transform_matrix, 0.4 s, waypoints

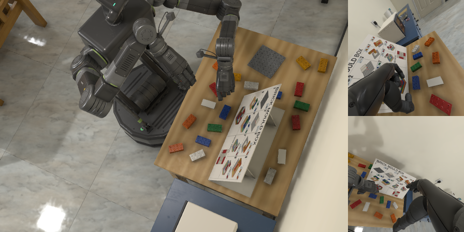R 436 -40 469, 0 0 -100, 100 0 0, 96, tips 15 -12 123, 21 106 124, 4 106 125, -13 107 122, -28 104 102. L 500 92 139, 0 1 -100, -58 82 1, 28, tips 16 -17 106, 16 -76 108, 6 -44 75, -10 -40 66, -22 -39 60. Base. Camera 993 -410 1801, -33 16 -93, 75 65 -15
right matrix: 0.000 1.000 -0.002 0.436 1.000 0.000 0.001 -0.040 0.001 -0.002 -1.000 0.469; gripper: 0.096; thumb: 0.015 -0.012 0.123; index: 0.021 0.106 0.124; middle: 0.004 0.106 0.125; ring: -0.013 0.107 0.122; little: -0.028 0.104 0.102
left matrix: -0.816 -0.578 0.000 0.500 -0.578 0.816 0.009 0.092 -0.005 0.007 -1.000 0.139; gripper: 0.028; thumb: 0.016 -0.017 0.106; index: 0.016 -0.076 0.108; middle: 0.006 -0.044 0.075; ring: -0.010 -0.040 0.066; little: -0.022 -0.039 0.060
base: 0.000 0.000 0.000

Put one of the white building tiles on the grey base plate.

left matrix: -0.830 -0.558 0.001 0.450 -0.558 0.830 0.005 0.044 -0.004 0.004 -1.000 0.036; middle: 0.006 -0.044 0.074; ring: -0.010 -0.041 0.066; little: -0.021 -0.039 0.059
